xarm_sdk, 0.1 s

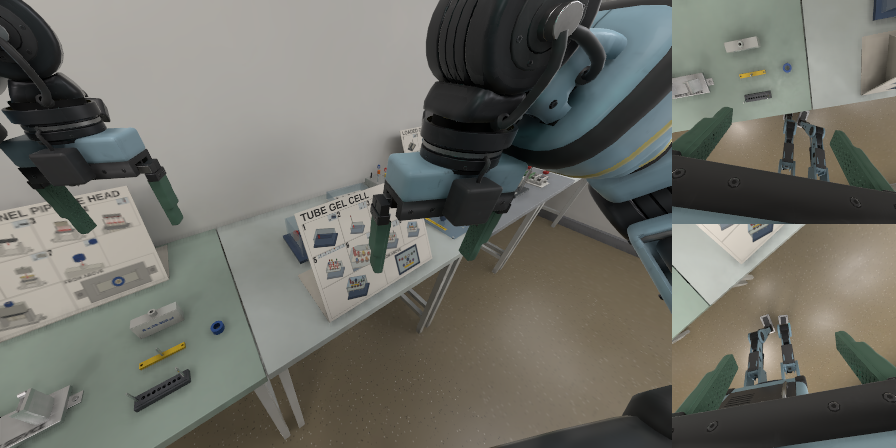R 331 -154 1211, 0 0 -100, 0 -100 0, 110. L 469 239 1213, 0 0 -100, 0 -100 0, 110. Base. Camera 155 -14 1405, 79 -13 -60, -17 -99 0
right.set_servo_cartesian([331.3, -153.7, 1211.0, 179.9, 0.0, 0.0])
right.set_gripper_position(850)
left.set_servo_cartesian([469.4, 239.4, 1212.8, 179.9, -0.2, 0.0])
left.set_gripper_position(850)
base.move(0.0, 0.0, 0.0)

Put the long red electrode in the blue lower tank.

right.set_servo_cartesian([331.5, -154.1, 1211.0, 179.9, 0.0, 0.0])
left.set_servo_cartesian([469.7, 239.0, 1212.9, 179.9, -0.1, 0.0])
base.move(22.9, -32.6, 2.8)
